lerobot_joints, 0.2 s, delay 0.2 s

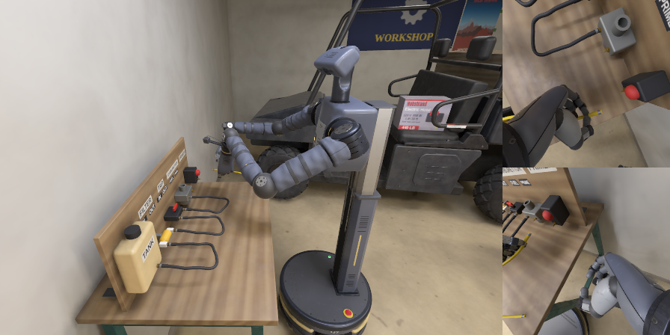R joints 47 44 -38 74 91 -79 22, 566 -233 75, -47 60 -64, 88 23 -42, 10, tips 17 29 107, 17 65 108, 7 44 74, -10 40 66, -21 39 60. L joints 59 8 -57 87 46 -99 163, 583 -50 110, 32 -68 -66, 2 -69 72, 0, tips 18 -37 107, 19 -51 109, 7 -45 62, -10 -44 55, -22 -42 50. Torso joints 741. Base. Camera 375 1025 655, 4 -90 -44, -100 -3 -2
{"right_j1.pos": 46.8, "right_j2.pos": 43.6, "right_j3.pos": -37.8, "right_j4.pos": 74.1, "right_j5.pos": 91.2, "right_j6.pos": -79.2, "right_j7.pos": 22.0, "right_grip.pos": 11, "right_thumb_x.pos": 17.4, "right_thumb_y.pos": 28.9, "right_thumb_z.pos": 106.7, "right_index_x.pos": 17.5, "right_index_y.pos": 65.0, "right_index_z.pos": 107.6, "right_middle_x.pos": 6.6, "right_middle_y.pos": 43.8, "right_middle_z.pos": 73.9, "right_ring_x.pos": -9.7, "right_ring_y.pos": 40.0, "right_ring_z.pos": 66.1, "right_little_x.pos": -20.9, "right_little_y.pos": 39.1, "right_little_z.pos": 59.8, "left_j1.pos": 59.4, "left_j2.pos": 8.5, "left_j3.pos": -56.8, "left_j4.pos": 87.0, "left_j5.pos": 46.4, "left_j6.pos": -99.0, "left_j7.pos": 162.9, "left_grip.pos": 0, "left_thumb_x.pos": 17.9, "left_thumb_y.pos": -36.6, "left_thumb_z.pos": 106.7, "left_index_x.pos": 19.0, "left_index_y.pos": -51.4, "left_index_z.pos": 108.8, "left_middle_x.pos": 6.6, "left_middle_y.pos": -45.1, "left_middle_z.pos": 62.3, "left_ring_x.pos": -10.4, "left_ring_y.pos": -43.6, "left_ring_z.pos": 55.5, "left_little_x.pos": -21.9, "left_little_y.pos": -42.0, "left_little_z.pos": 50.5, "t1.pos": 741.2, "forward.pos": 0.0, "left.pos": 0.0, "turn_left.pos": 0.0}

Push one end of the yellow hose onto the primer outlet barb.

{"right_j1.pos": 46.7, "right_j2.pos": 43.7, "right_j3.pos": -37.8, "right_j4.pos": 74.2, "right_j5.pos": 91.2, "right_j6.pos": -79.3, "right_j7.pos": 22.1, "right_grip.pos": 11, "right_thumb_x.pos": 17.4, "right_thumb_y.pos": 28.9, "right_thumb_z.pos": 106.7, "right_index_x.pos": 17.3, "right_index_y.pos": 65.6, "right_index_z.pos": 107.7, "right_middle_x.pos": 6.6, "right_middle_y.pos": 43.9, "right_middle_z.pos": 74.1, "right_ring_x.pos": -9.8, "right_ring_y.pos": 40.0, "right_ring_z.pos": 65.5, "right_little_x.pos": -21.4, "right_little_y.pos": 39.2, "right_little_z.pos": 59.1, "left_j1.pos": 62.5, "left_j2.pos": 2.3, "left_j3.pos": -59.2, "left_j4.pos": 67.2, "left_j5.pos": 45.6, "left_j6.pos": -95.8, "left_j7.pos": 154.5, "left_grip.pos": 0, "left_thumb_x.pos": 21.9, "left_thumb_y.pos": -63.3, "left_thumb_z.pos": 85.7, "left_index_x.pos": 26.1, "left_index_y.pos": -26.2, "left_index_z.pos": 84.8, "left_middle_x.pos": 6.6, "left_middle_y.pos": -44.9, "left_middle_z.pos": 61.7, "left_ring_x.pos": -10.5, "left_ring_y.pos": -43.7, "left_ring_z.pos": 55.3, "left_little_x.pos": -21.9, "left_little_y.pos": -42.5, "left_little_z.pos": 49.9, "t1.pos": 741.2, "forward.pos": 0.1, "left.pos": 0.0, "turn_left.pos": 0.0}
